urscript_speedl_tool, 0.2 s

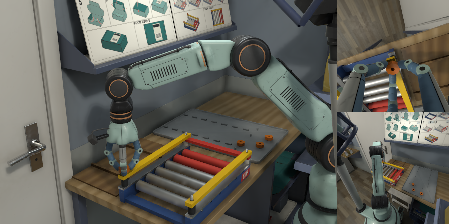R -132 565 996, 0 100 0, -10 0 100, 26, tips 0 -21 146, 18 11 146, -18 10 146. Base. Camera 1527, 0 37 93, 100 1 0

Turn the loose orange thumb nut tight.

speedl(in_tool([-0.001, 0.000, 0.001, 0.00, 0.00, 2.21]), a=5)
rq_move(236)
set_thumb([0.000, 0.000, 0.000])
set_index([0.000, 0.000, 0.000])
set_middle([0.000, 0.000, 0.000])
set_base([0.000, 0.000, 0.00])
